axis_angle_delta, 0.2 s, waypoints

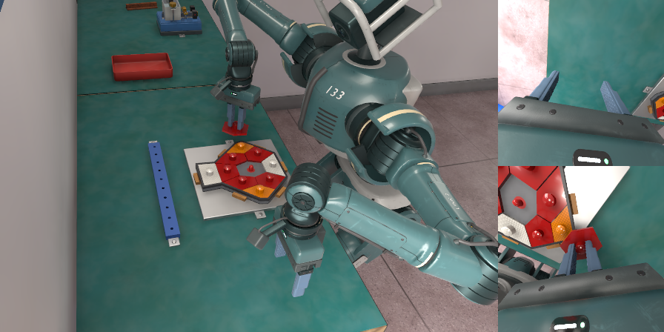R 292 -131 80, -1 -1 -100, 74 -67 0, 18. L 330 386 110, 0 0 -100, 2 -100 0, 80. Base. Camera 588 813 762, -26 -72 -64, -96 28 8

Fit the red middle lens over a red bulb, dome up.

right position: -0.4 5.2 0.0; rotation: 0.03 0.04 1.00 9.0; gripper: 0.0
left position: 0.0 0.0 0.0; rotation: -0.85 0.50 0.16 0.2
base: 0.0 0.0 0.0
